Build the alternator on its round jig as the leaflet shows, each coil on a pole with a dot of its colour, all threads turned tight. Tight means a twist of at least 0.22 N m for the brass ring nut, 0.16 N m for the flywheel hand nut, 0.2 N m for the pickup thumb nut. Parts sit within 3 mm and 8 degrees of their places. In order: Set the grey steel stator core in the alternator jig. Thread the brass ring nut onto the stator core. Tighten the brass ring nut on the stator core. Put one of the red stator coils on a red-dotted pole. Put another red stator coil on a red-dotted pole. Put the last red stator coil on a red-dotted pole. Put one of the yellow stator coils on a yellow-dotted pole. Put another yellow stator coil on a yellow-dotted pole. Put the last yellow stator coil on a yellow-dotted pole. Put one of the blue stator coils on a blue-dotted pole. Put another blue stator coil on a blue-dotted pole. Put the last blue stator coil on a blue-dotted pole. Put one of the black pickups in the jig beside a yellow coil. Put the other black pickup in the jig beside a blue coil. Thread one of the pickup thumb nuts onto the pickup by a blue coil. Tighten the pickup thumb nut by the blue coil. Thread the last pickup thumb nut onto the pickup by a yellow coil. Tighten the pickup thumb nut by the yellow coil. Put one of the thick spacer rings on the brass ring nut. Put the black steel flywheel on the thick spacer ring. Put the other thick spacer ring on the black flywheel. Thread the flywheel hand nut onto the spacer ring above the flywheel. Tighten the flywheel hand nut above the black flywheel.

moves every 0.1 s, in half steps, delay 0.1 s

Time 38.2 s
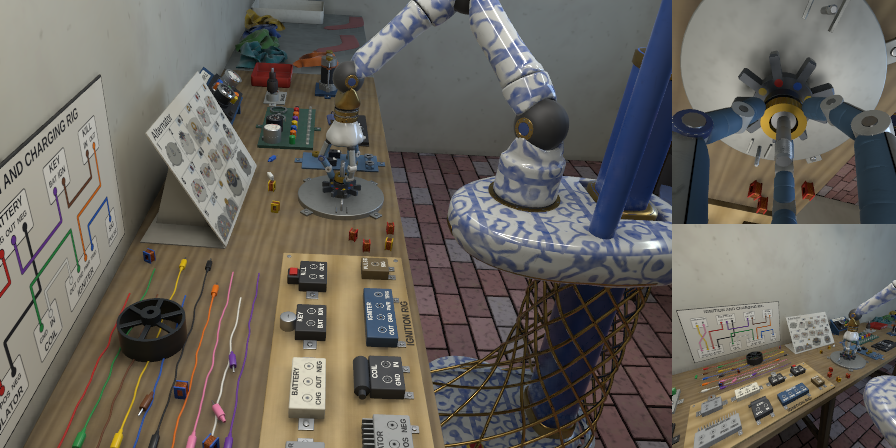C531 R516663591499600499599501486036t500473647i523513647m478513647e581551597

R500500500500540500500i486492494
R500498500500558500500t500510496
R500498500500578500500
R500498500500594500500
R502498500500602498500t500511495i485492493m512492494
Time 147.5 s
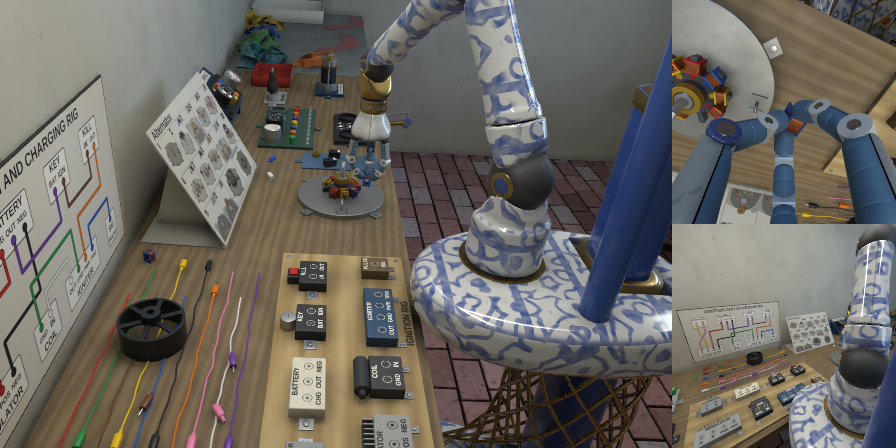C531 R530648566500600497484497401010t500496645i516508648m486508647e566533514

B499456500
B500453500
B500451500
B500451500
B499454500
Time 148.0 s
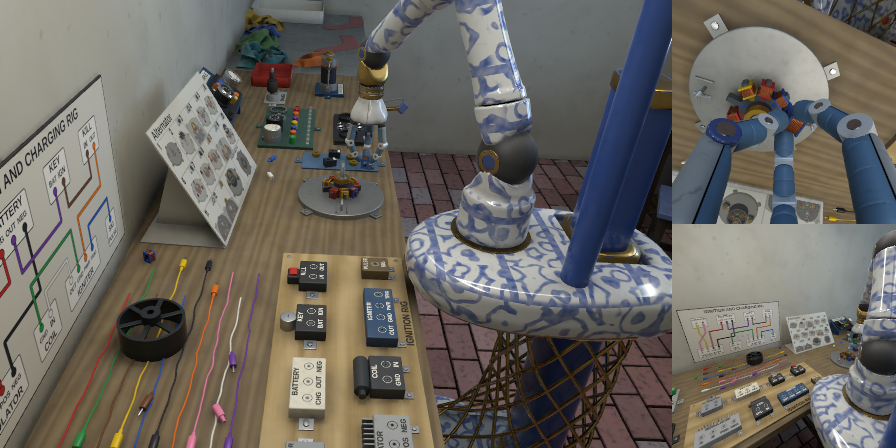C531 R530648591500600497484497401010t500496645i516508648m486508647e566533538

B499459500
B500465500
B500472500
B500481500
R500498498 B500491500
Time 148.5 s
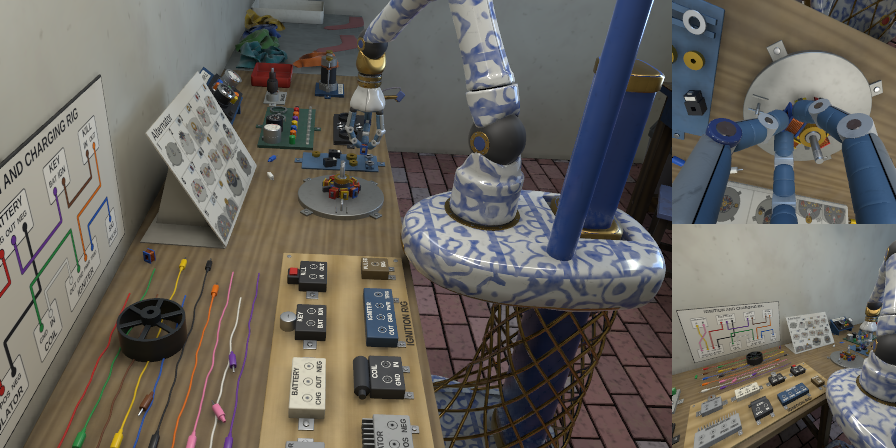C531 R530648610500600496484496401010t500496645i516508648m486508647e566533559

hold
hold
hold
hold
R488516501
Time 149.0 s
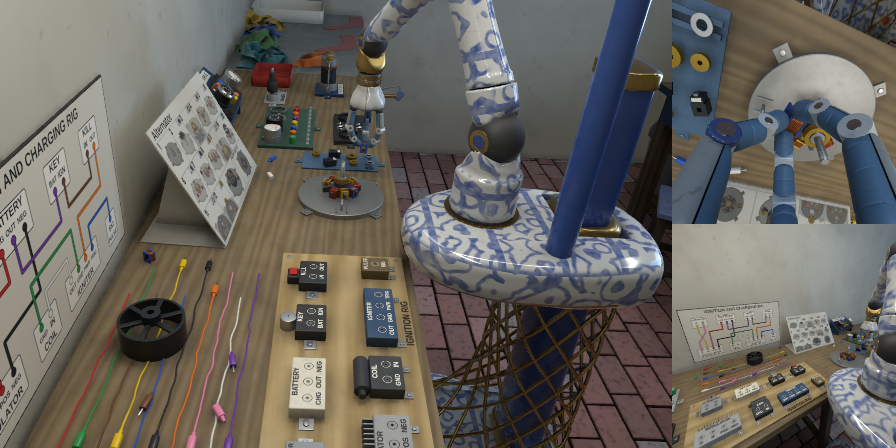C531 R530648611500600497484497401010t500496645i516508648m486508647e566533561

R474536502498502498500
R464552503498504496500
R460558503498504496500
R464558501
R472554498500502498500
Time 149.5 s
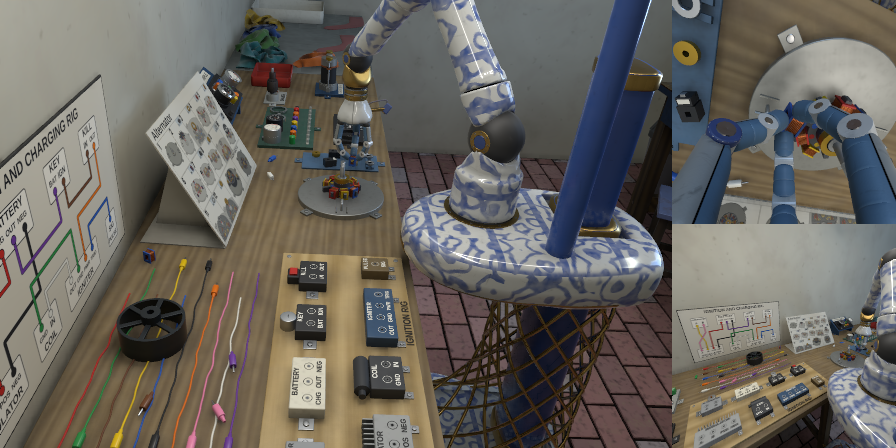C531 R523660612502600494481495402010t500496645i516508648m486508647e559539567

R483546493
R491534493
R498520494
hold
hold
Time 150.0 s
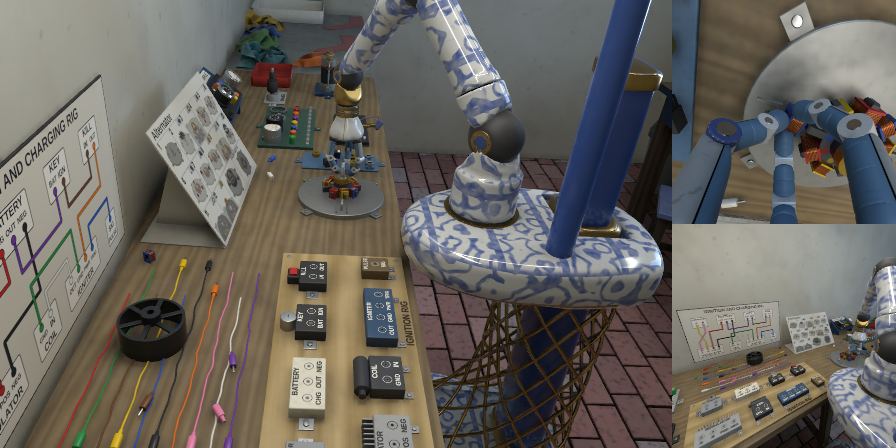C531 R519669610503600494481495402010t500496645i516508648m486508647e552546571

hold
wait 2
R498498496500498502500
R497498492
R497500490
R497500490
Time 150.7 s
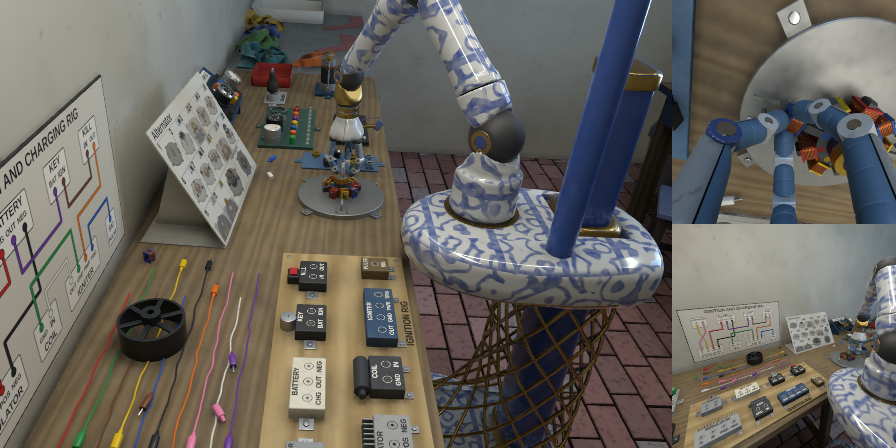C531 R519669609502600495482495402010t500496645i516508648m486508647e553545571

R499498490
R499498490
R499500490
R499500492
R500500494
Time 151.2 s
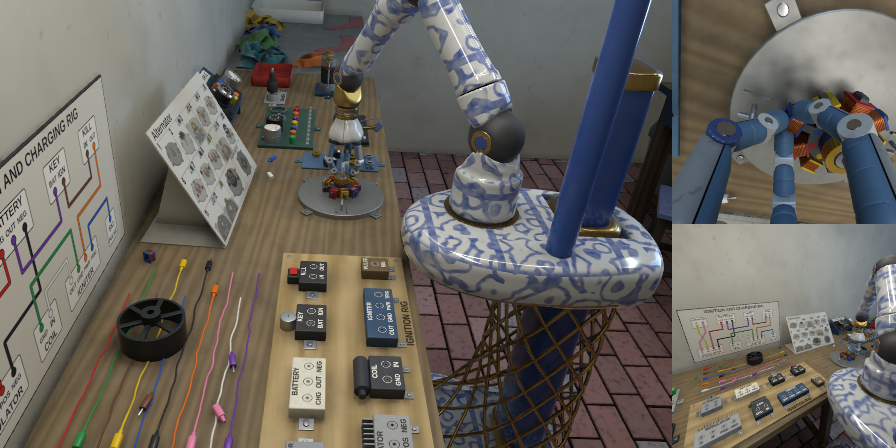C531 R519669607502600495482495402010t500496645i516508648m486508647e553544570

hold
hold
hold
Rt500500499i499500499m501500500
R500498498t500499500i499500500m501500500
R500496498i501500500m499500500
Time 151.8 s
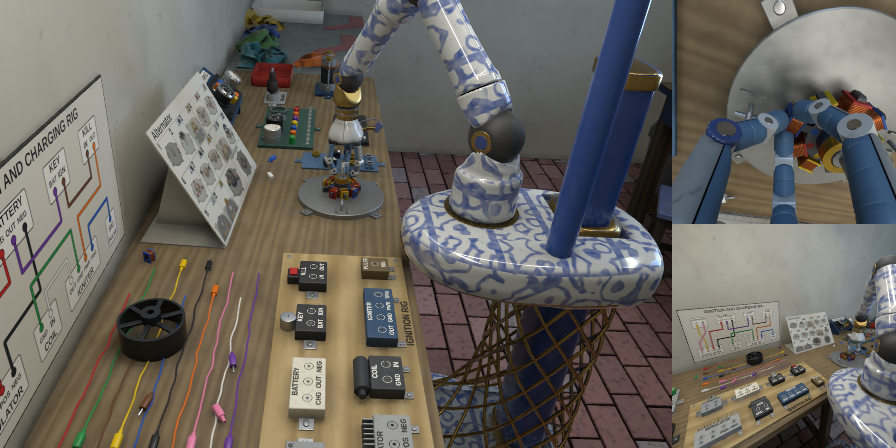C531 R518669606502600495482495402010t500495645i516508648m485508647e552544569

R500494500t500498500i501501500m499501499
R500492502t500498500i502501499m499501499
R500488504498500500500t500497500i502502499m498502499
R500490504486498505500t500488501i505504499m494504500
R500494504475498508500t500488501i502503499m496503500
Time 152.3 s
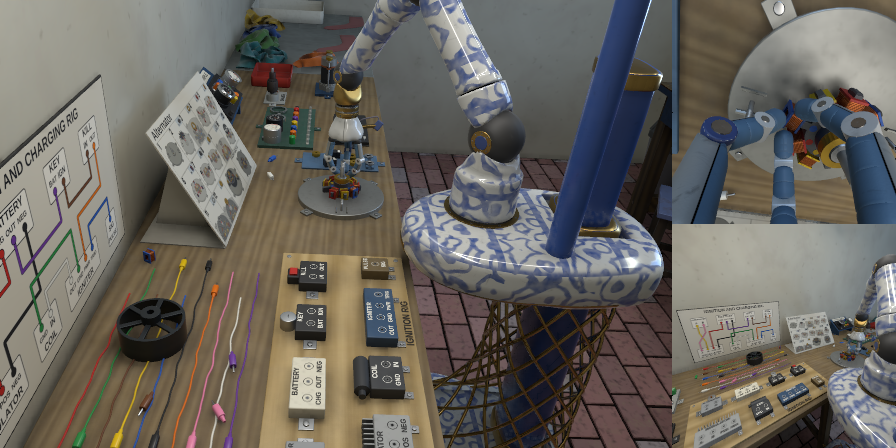C531 R518667606502600494482495402015t500493645i518509648m483509647e553543569

R502498496469496510500t500490501i499501499m499501500
R499502486469496510500t500495501m502499500
R497502484480498507500i498499500
R497500486
R499500486
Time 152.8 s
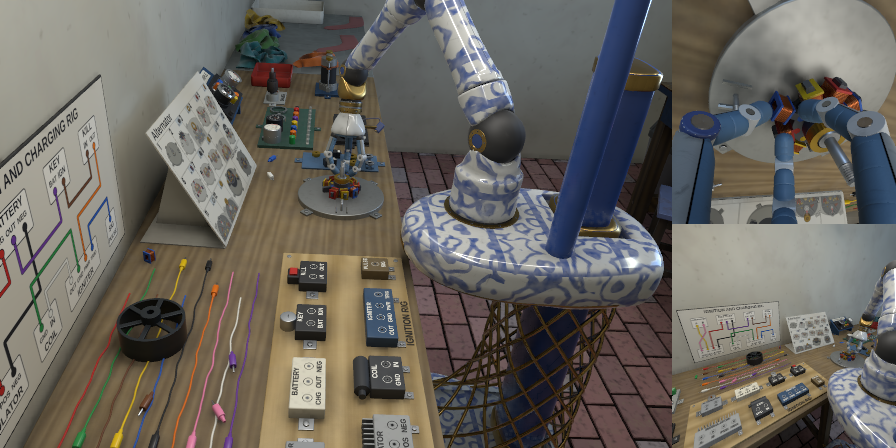C531 R518667604495596472486471405027t500480647i519511646m481511647e558547579

R499500488
R499500490
R499498488
hold
R500494498
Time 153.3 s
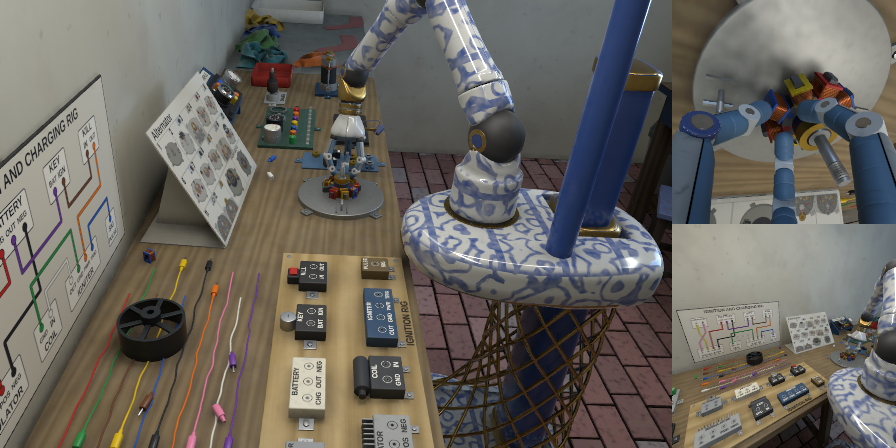C531 R518667601495596471486471405026t500479647i518511647m482511647e559546577

R500474504
R500448506
R501424510502502502500
R497412508504504502500
R476416478504506502500
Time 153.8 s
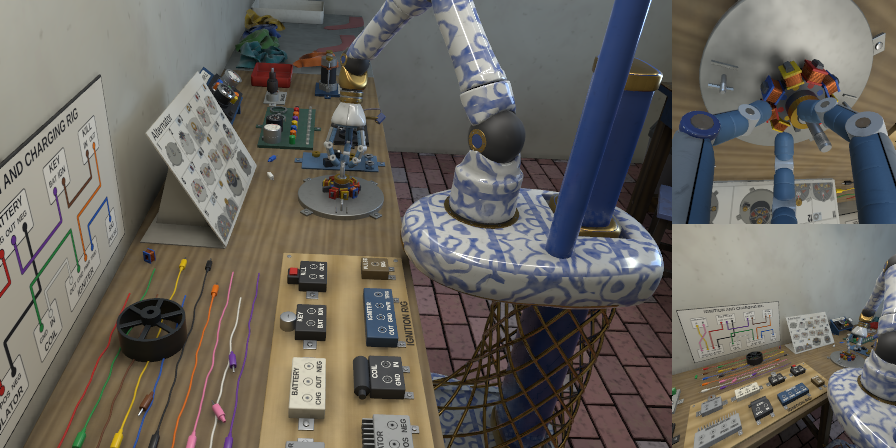C531 R518656602494596472485472405026t500479647i518511647m482511647e562542573

R451434439504506502500
R437460412506506502500
R435480402506506504500
R435490398506506504500
R433494399506506504500
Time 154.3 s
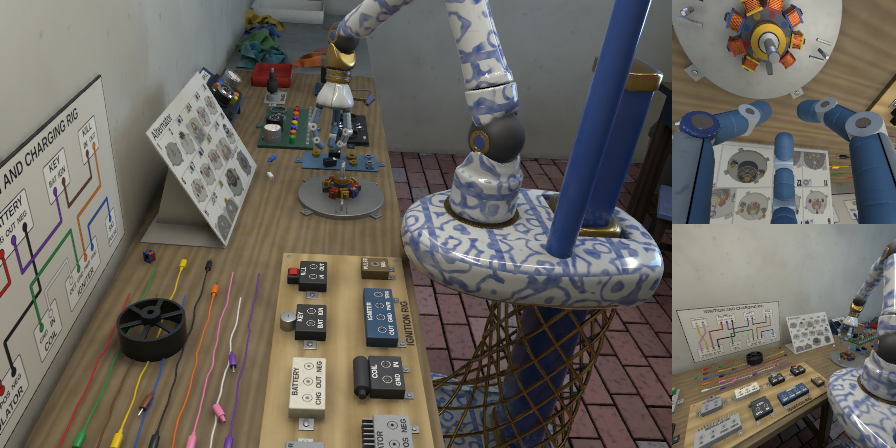C531 R505641586491597478480477405026t500479647i518511647m482511647e564533558

R432494397506508506500
R433494399506508506500
R432492399506508506500
R432492399508508505500
R432494399509508507500
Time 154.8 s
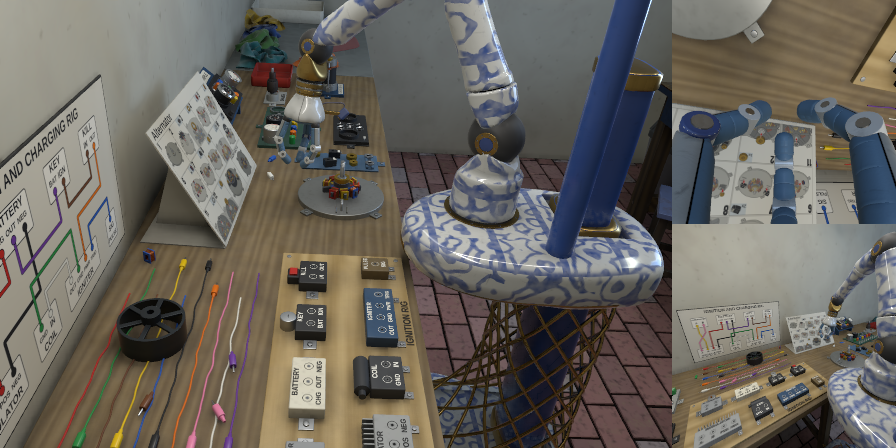C531 R486640559486598486475482405026t500479647i518511647m482511647e559531547

R432494397507508508500
R433492399507510508500
R432492399507510508500
R432494399507508508500
R432494399506508506500
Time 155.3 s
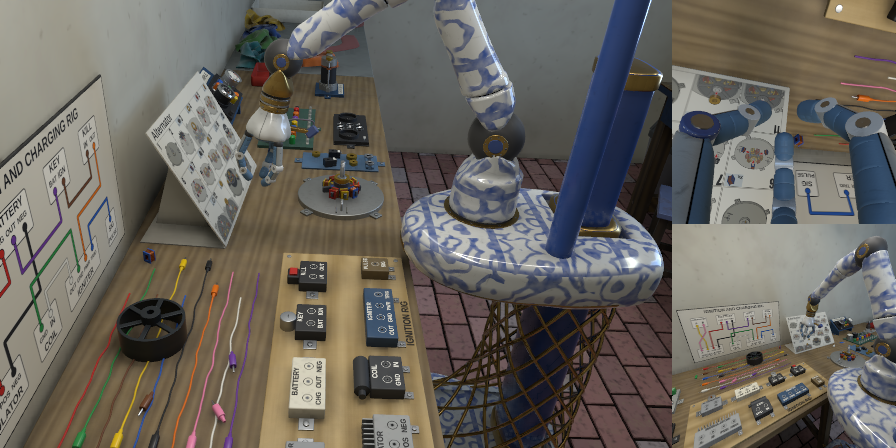C531 R468638531480598494468488406026t500479647i518511647m482511647e550534535

R429498403506508506500
R421504407507508508500e445540438
R409520430507508508500
R399538457507506508500
R399556493505506508500
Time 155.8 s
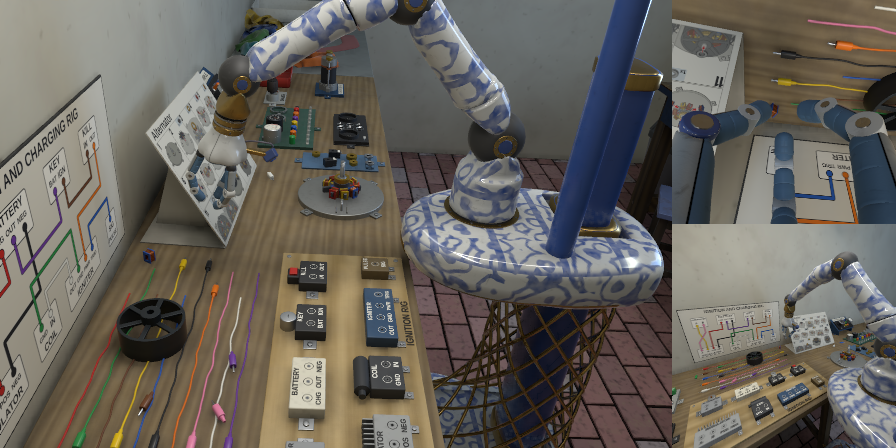C531 R447639507475597502461492408026t500479647i518511647m482511647e535544521

R403564519505506508500
R410566533505506508500
R418562536504504506500
R432552533502502506500
R446542530502502506500
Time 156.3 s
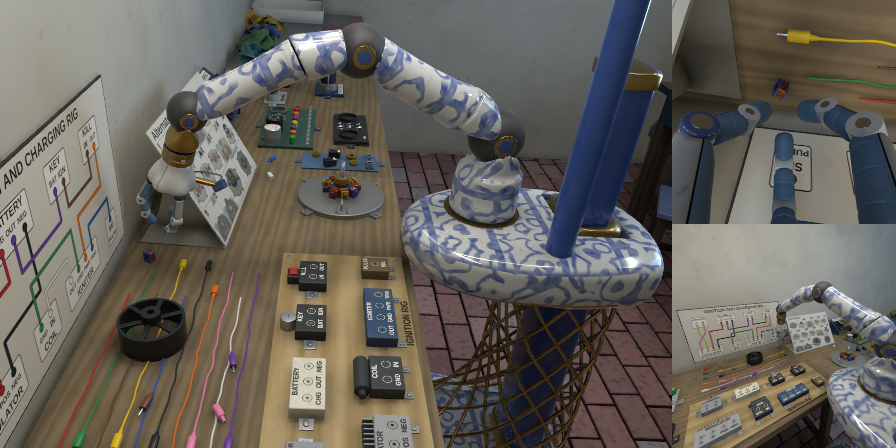C531 R422655510472596508457495410026t500479647i518511647m482511647e516568517

R469524520
hold
hold
hold
hold
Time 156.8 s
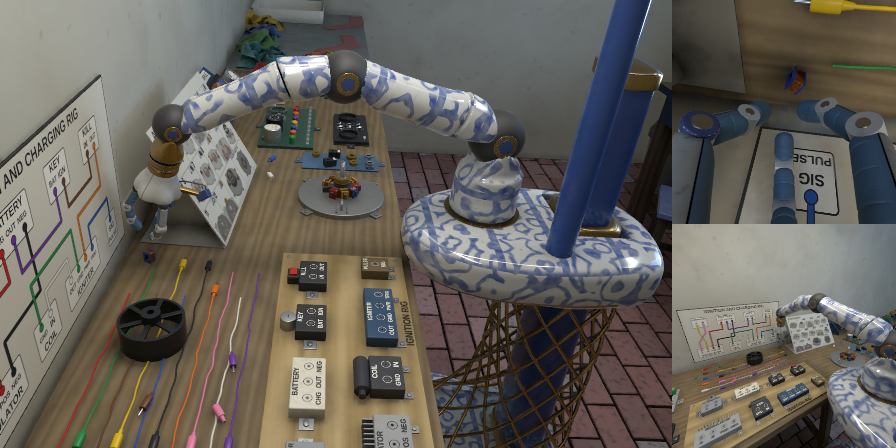C531 R415661514469595509456495410026t500479647i518511647m482511647e512578518

hold
hold
R498498502
hold
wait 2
R502520502500504500500t500496500i503502500m497502500
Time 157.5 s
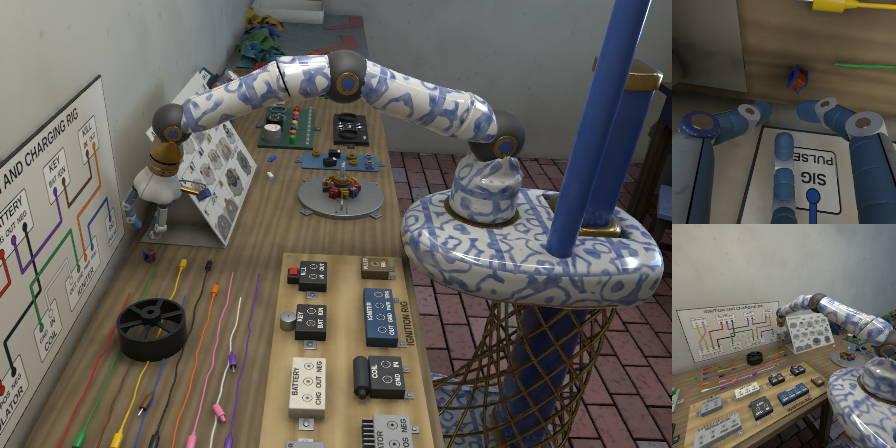C531 R414661514469595509456495410026t500479647i518511647m482511647e512578518

R504542502498506498500
R502552502498506498500
R502552504500506500500
R502546502
R502532500
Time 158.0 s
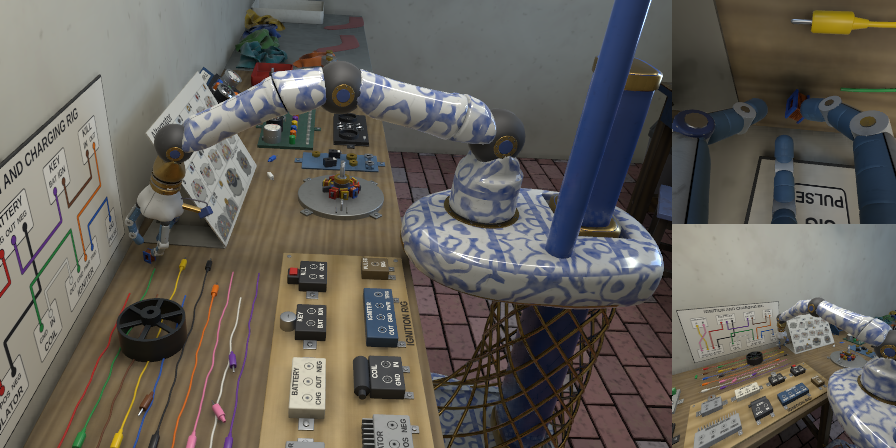C531 R415672515470595510452494413033t500475647i521512647m479512647e510583518

R500518500
hold
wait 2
Rt500507501i494497500m506496500
hold
Rt500508501i494496500m506496500
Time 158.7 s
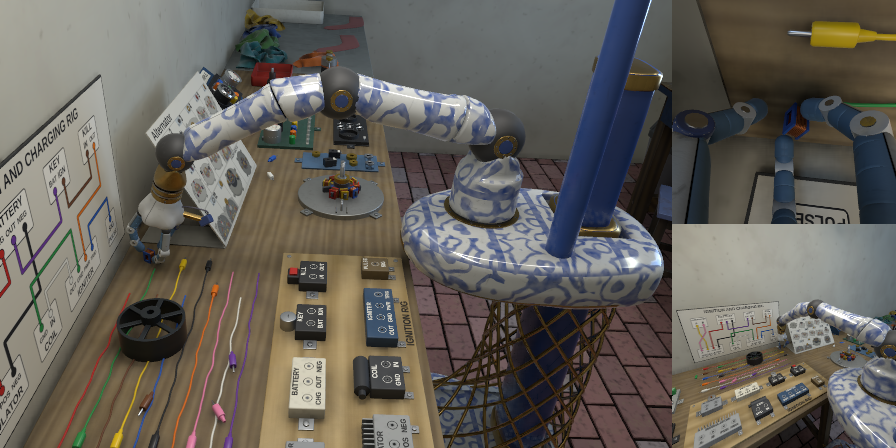C531 R415675515470595510452494413031t500477647i521512647m480512647e509586518

Rt500510499i495497500m505497500
Rt500512497i494496499m508497498
Rt500511497i493496499m509497498
Ri491496498m511497496
Ri489497496m512498495
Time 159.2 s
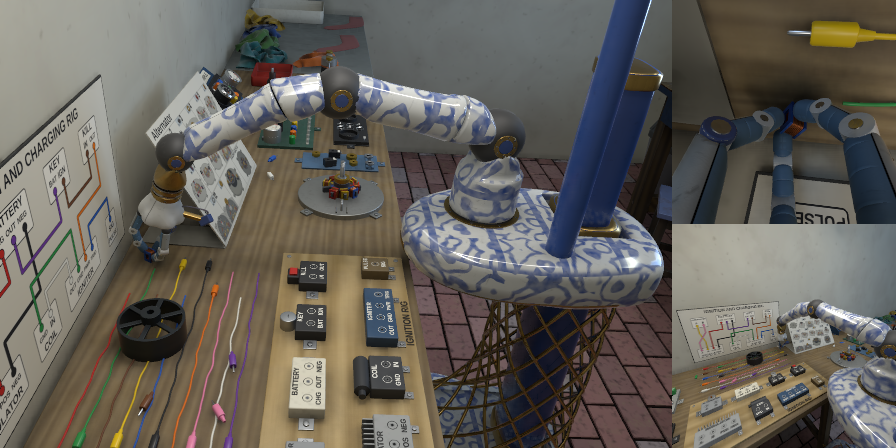C531 R415675515470595510452494413012t500493645i517508648m484507648e509586518

Rt500503499i487498495m513499495
Rt500504498i487499495m513500495
hold
hold
R506476498
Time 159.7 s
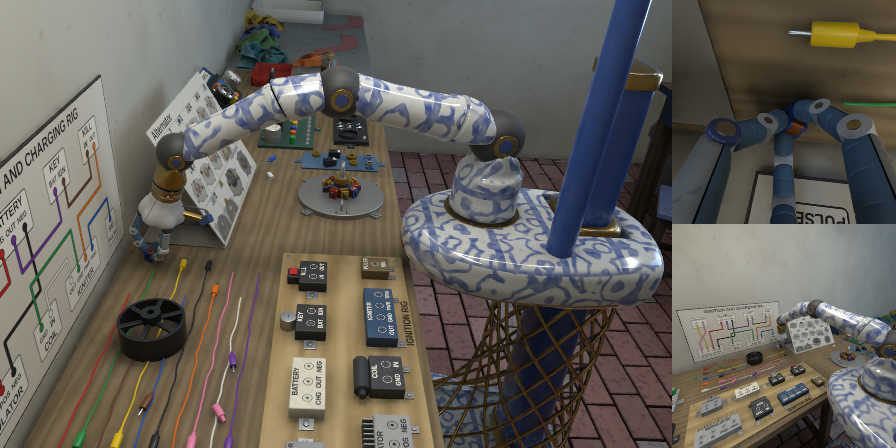C531 R415675515470595510452494413010t500495645i516508648m485508648e509585518

R518452493498504500500
R543438483492524501500
R566436475484546499500
R586436466476566498500
R598438465472582496500
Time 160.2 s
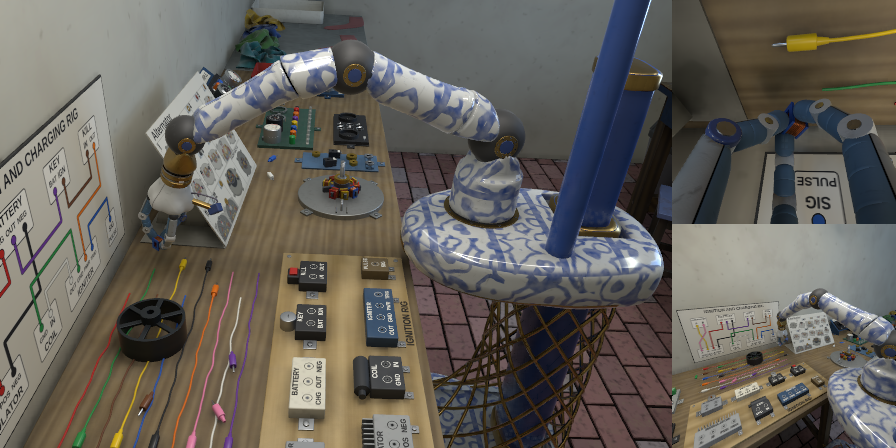C531 R423664511471595509438489422010t500496645i516509649m486509648e516570516

R607444480471594494500
R610452502471600492500
R603466537471606490500
R589484566473608488500
R570500585475608488500
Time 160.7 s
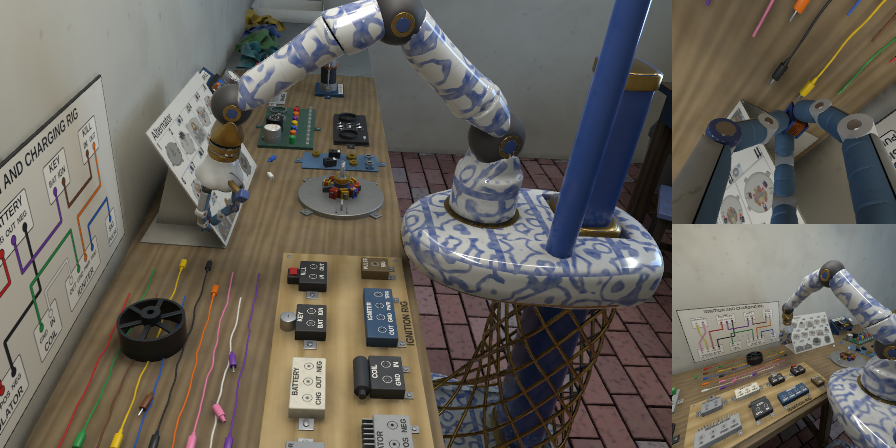C531 R451650509481598504402481500010t500496645i516509649m486509648e533547513

R559508594479610485500
R553510596481608485500
R551510597485608485500
R551512599487608483500
R551512599489606481500
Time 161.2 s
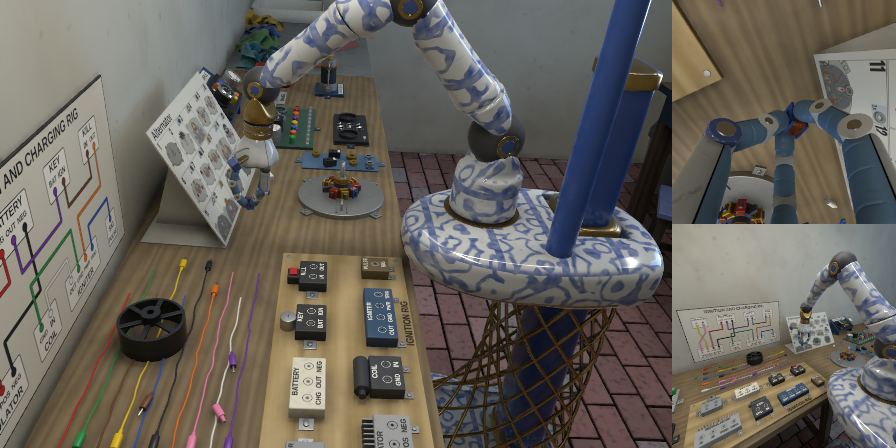C531 R468652533493600497448499585010t500496645i516509649m486509648e538542520

R553512600493606480500e485512517
R556512604495608480500e479516518
R556512604498604478500
R556514608500602478500
R558520606502594478500
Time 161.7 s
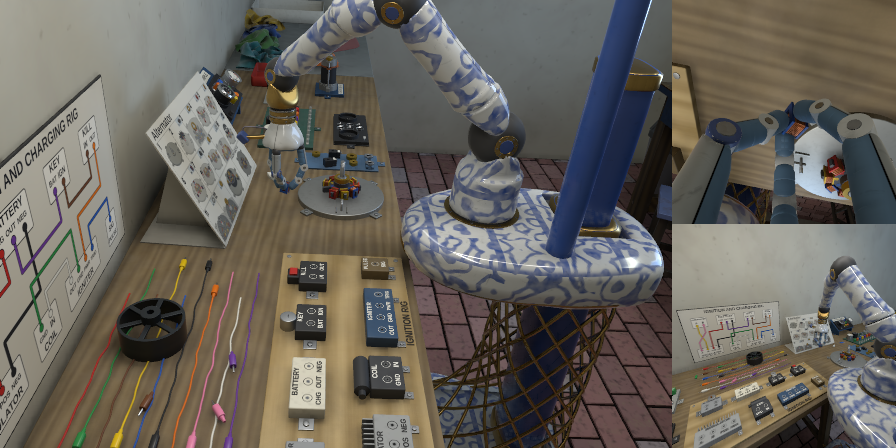C531 R483655561504599490543507590010t500496645i516509649m486509648e533545526

R555526598503582480500
R548540577505568484500
R538554549505550488500
R526554524504526494500
R517544513502508498500
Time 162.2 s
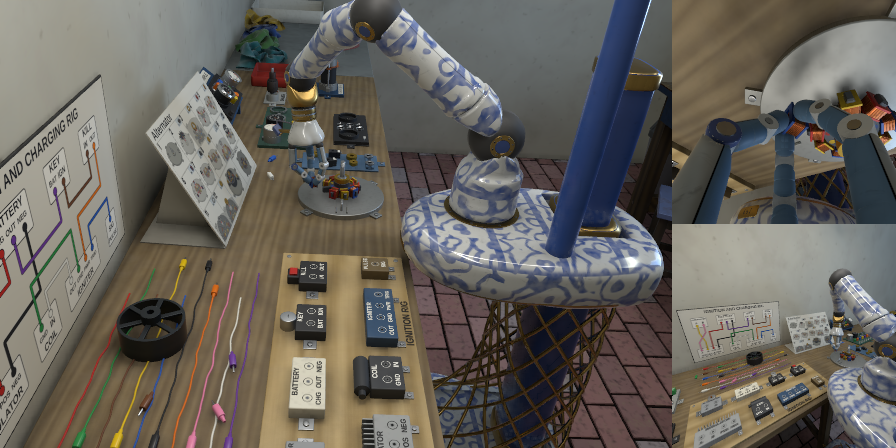C531 R497665583513598486591494540010t500496645i516509649m486509648e525555535

R510526503
R502508500
hold
hold
R500498500500500500500
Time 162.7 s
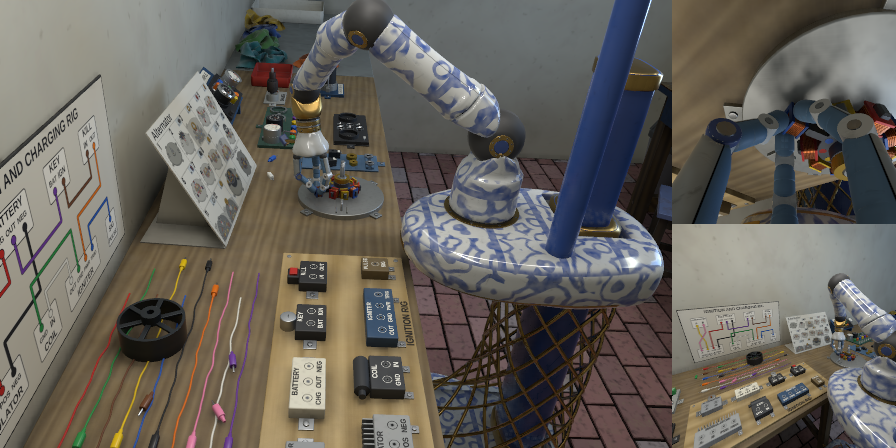C531 R499671584513598486593493537010t500496645i516509649m486509648e522558537

R502498502500504496500
R502496504500508494500
R504496504
R508498503
R510498503
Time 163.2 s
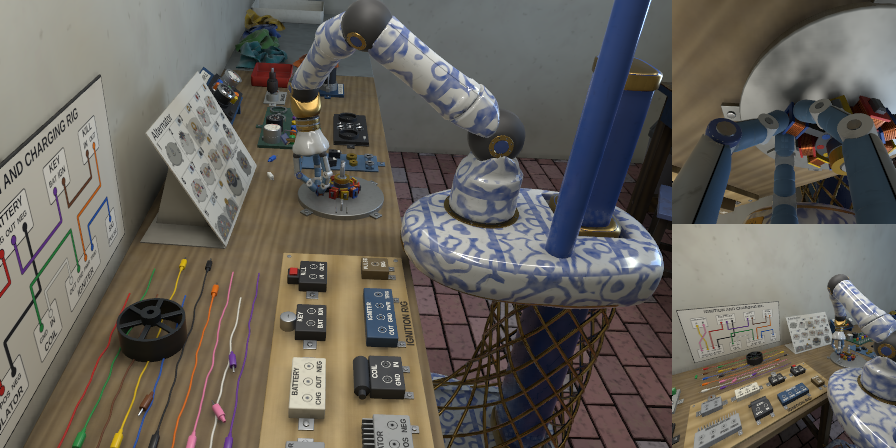C531 R500670585515598485594490533010t500496645i516509649m486509648e522559537

R508500503
R508500503
R508500503
hold
R504500502
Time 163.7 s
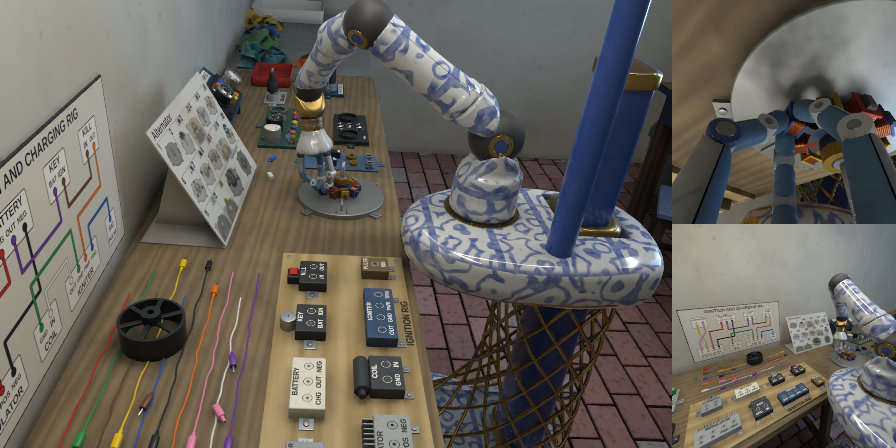C531 R502670586515598485594491533010t500496645i517508649m486509648e523558538

hold
hold
hold
hold
Rt500499500i493500498m500499500
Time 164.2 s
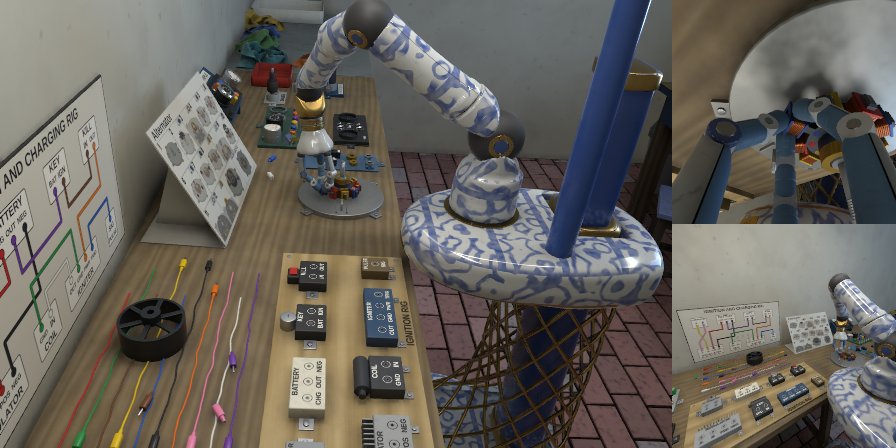C531 R502670586515598486594490534010t500496645i517507649m486510648e523558538

R504498500t500499500i499500500m500499500
R504496500i501501500m500501500
R502494500t500499500i501502500m500502500
R498490500t500498500i502503500m499502500
R496488498502500498500t500497500i502503500m497502500
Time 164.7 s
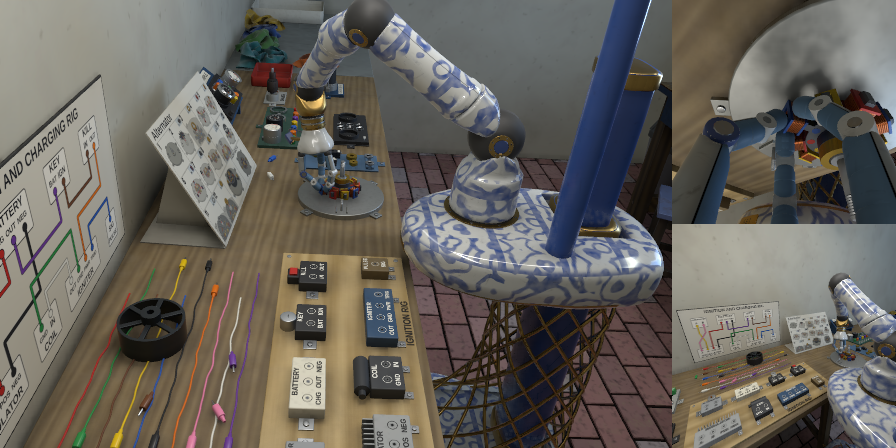C531 R503669586515598485594490533014t500494645i519507649m485510648e523557538

R498486496512496493500t500488501i505506499m493503499
R500486496525492488500t500488501i503505498m495501499
R506492498533492486500t500490501i500502498m499500499
R514500503533492484500i497499499m502498499
R516502505521494488500
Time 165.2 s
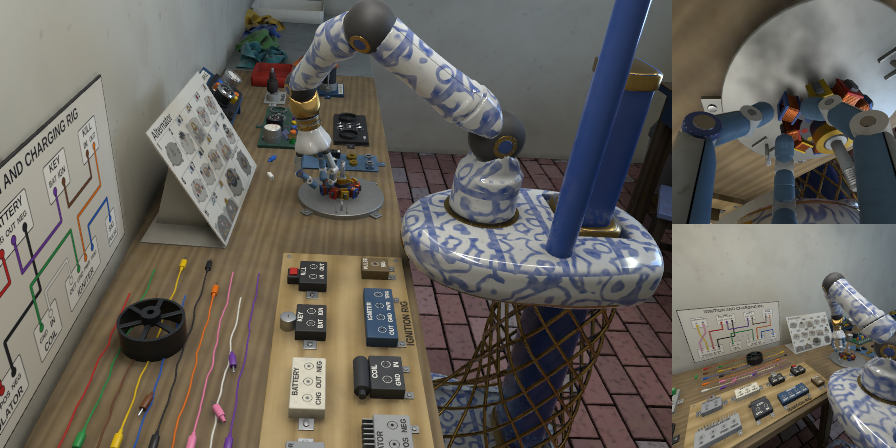C531 R503667586524597504591476535029t500481646i522512647m480512647e522557528

R514502505t500499500i497499500
R512500505
R512500505
R512500505
R510498505
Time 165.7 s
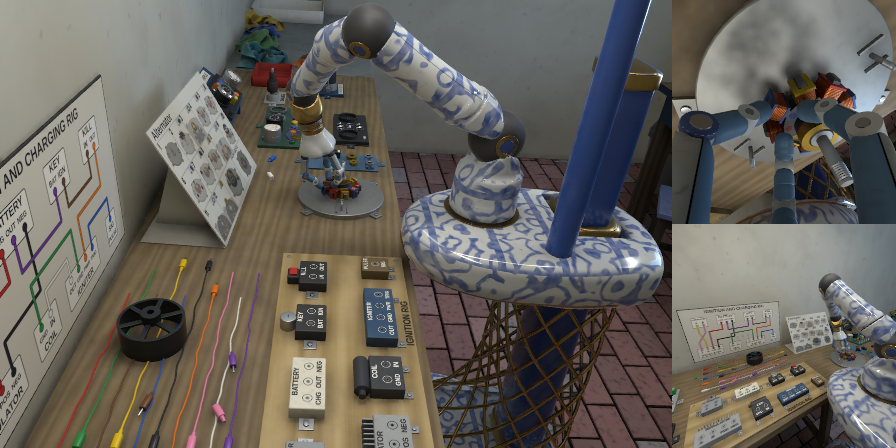C531 R507667588527596511589471535026t500479646i518510647m482511646e522558523

R506498502
R502494500
R496472498
R492448499498502502500
R487428509498504506500
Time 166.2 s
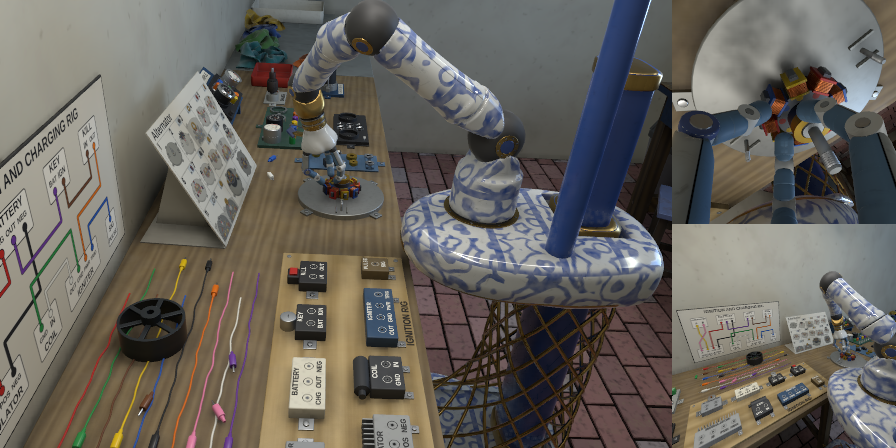C531 R508663588527596511589471535026t500479646i518510647m482511646e523556523

R486426529499506510500
R499452568497508512500
R512484605495512514500
R521506627495512516500
R525516627497512516500
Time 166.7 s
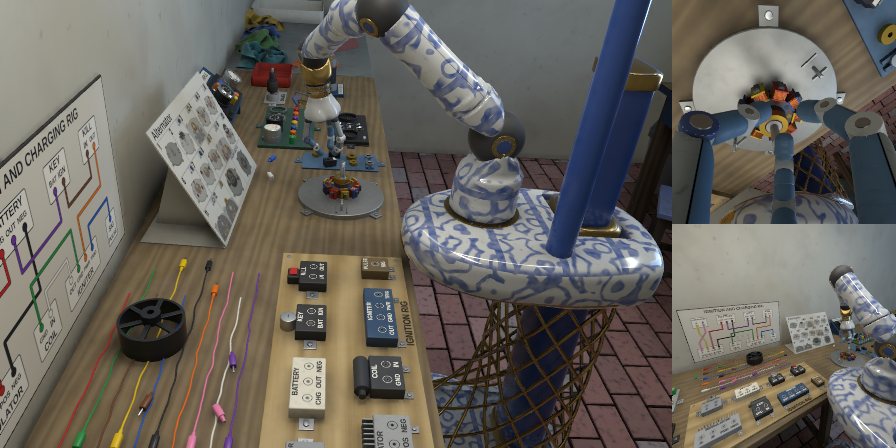C531 R507651605517598506594482528026t500479646i518510647m482511646e528551532

R525520623497512516500
R525520623497512516500
R524520617497510514500
R522522609497508514500
R516528585499506510500
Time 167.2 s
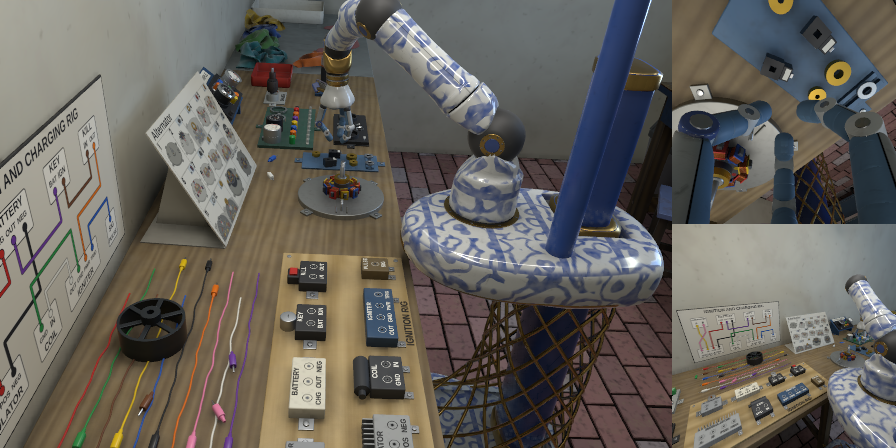C531 R514656637505600501598495519026t500479646i518510647m482511646e529559561

R511530563499504508500
R504520534
hold
hold
hold
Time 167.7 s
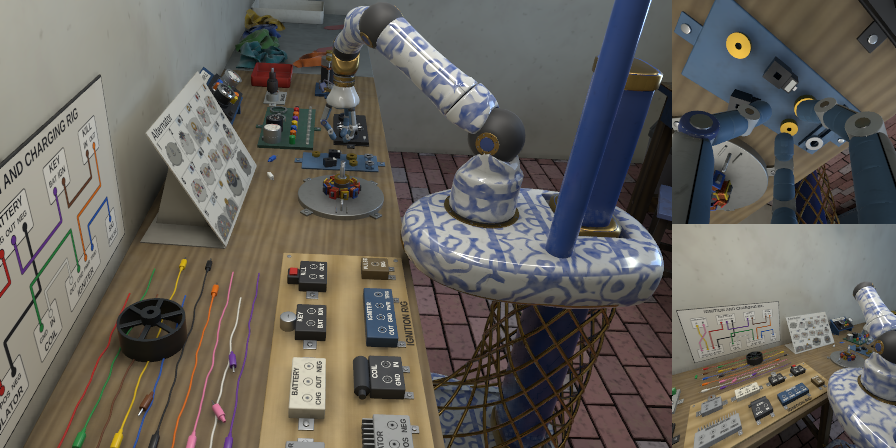C531 R516661648500600499599500516026t500479646i518510647m482511646e532567574

hold
hold
Rt500489500i505503500m495503500
hold
Rt500489500m496502500
Rt500487500
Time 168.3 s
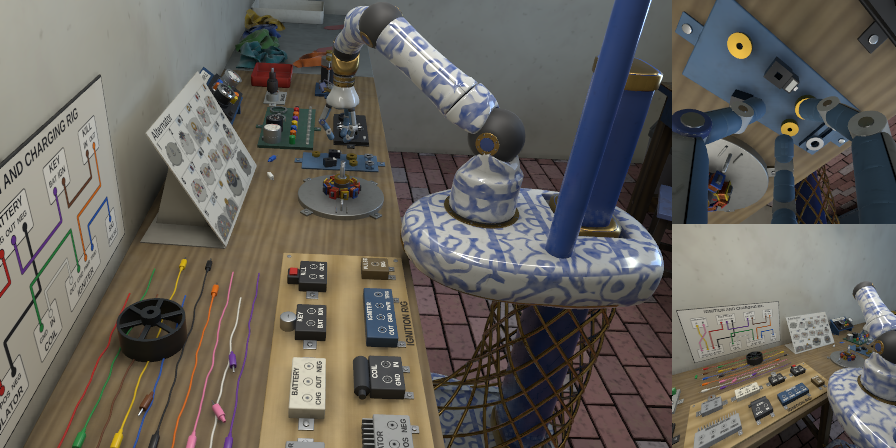C531 R516661648500600500599500516036t500471646i521512647m479512646e532567574

Rt500488500
hold
hold
hold
hold
